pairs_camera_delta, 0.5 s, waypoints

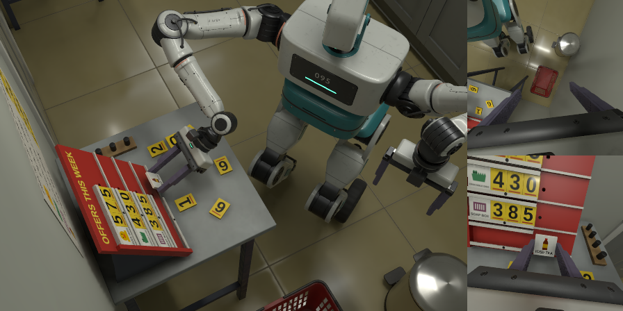R -216 69 1556, -74 60 30, -47 -78 43, 54. L 402 91 1284, -2 49 87, 83 49 -26, 128. Camera 1464, 2 -49 -87

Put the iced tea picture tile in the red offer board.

R: position x=-16 y=+14 z=+9 grip=-10
